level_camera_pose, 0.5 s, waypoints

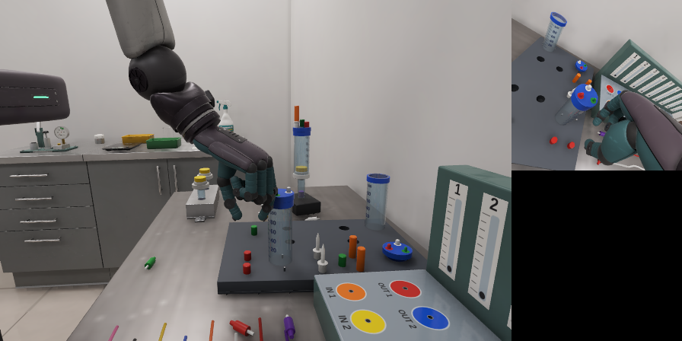R -13 166 425, 4 100 0, 98 -4 -21, 13, tips 15 27 124, 15 67 125, 6 44 74, -10 40 66, -21 39 59. Base. Camera 290, -1 23 97, 100 3 0
R497541356504600500598496479013t500500500i500500500m500500500r500500500l500500500 B500500500

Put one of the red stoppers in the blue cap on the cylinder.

R495562356505600498596495473007t500503500i500498500
